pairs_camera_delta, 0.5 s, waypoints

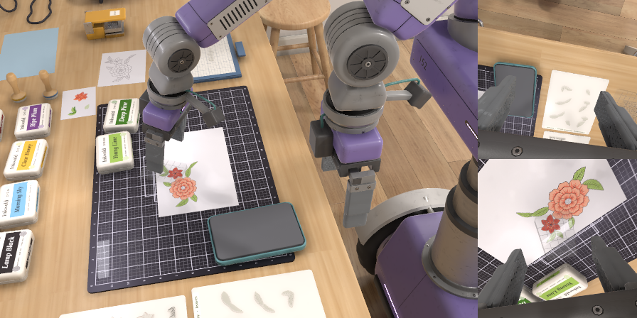R -130 -18 984, -13 67 73, -34 66 -67, 77. L 139 40 735, 5 72 69, 15 68 -72, 94. Camera 1487, -5 -72 -69

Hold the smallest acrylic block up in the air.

R: position x=-8 y=+30 z=+35 rotation rx=+0.3 ry=-0.8 rz=+0.1 | L: position x=+0 y=+0 z=+0
